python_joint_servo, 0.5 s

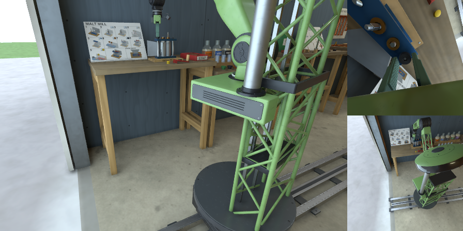R joints 9 37 92 0 51 117, 892 -124 969, 0 0 -100, -81 58 0, 32. Torso joints 560. Base. Camera -367 773 1018, 70 -59 -40, -64 -77 1
arm.servo_j([0.149, 0.648, 1.601, 0.005, 0.892, 2.042])
arm.gripper.move(0.032)
torso.move(0.560)
base.move(0.000, 0.000, 0.000)

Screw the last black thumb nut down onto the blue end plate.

arm.servo_j([0.149, 0.640, 1.589, 0.005, 0.913, 1.434])
